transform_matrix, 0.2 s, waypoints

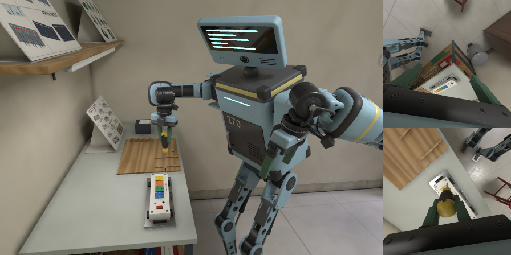R 403 -181 242, 1 0 -100, -67 74 -1, 31. L 340 401 363, 5 -25 -97, 98 18 0, 110. Base. Camera 881 819 715, -50 -79 -35, -85 52 2
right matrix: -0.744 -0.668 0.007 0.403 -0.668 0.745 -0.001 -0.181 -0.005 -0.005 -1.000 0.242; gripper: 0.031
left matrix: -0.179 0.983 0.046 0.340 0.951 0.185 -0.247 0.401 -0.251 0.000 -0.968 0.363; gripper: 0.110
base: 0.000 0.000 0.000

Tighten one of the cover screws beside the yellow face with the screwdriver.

right matrix: -0.725 -0.689 0.005 0.402 -0.689 0.725 0.002 -0.182 -0.005 -0.002 -1.000 0.241; gripper: 0.022
left matrix: -0.179 0.983 0.045 0.341 0.951 0.185 -0.247 0.401 -0.251 -0.001 -0.968 0.363
